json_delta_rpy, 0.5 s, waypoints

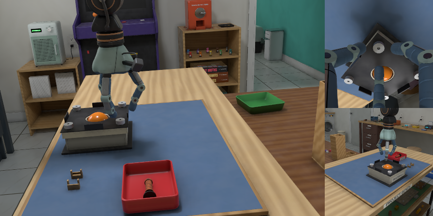R 515 -28 112, 1 0 -100, -99 -16 -1, 45, tips 0 -31 146, 26 15 147, -25 15 147. Base. Camera 583 -799 388, 4 94 -35, 100 -7 -6

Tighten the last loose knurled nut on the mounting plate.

{"arm": {"position": {"x": -36.3, "y": 0.1, "z": 72.8}, "grip": 0.61, "thumb": {"thumb_x": 0.0, "thumb_y": -19.9, "thumb_z": 0.0}, "index": {"index_x": 18.9, "index_y": 11.1, "index_z": -0.1}, "middle": {"middle_x": -18.9, "middle_y": 10.3, "middle_z": -0.1}}, "base": {"forward": 0.0, "left": -0.1, "turn_left": 0.0}}
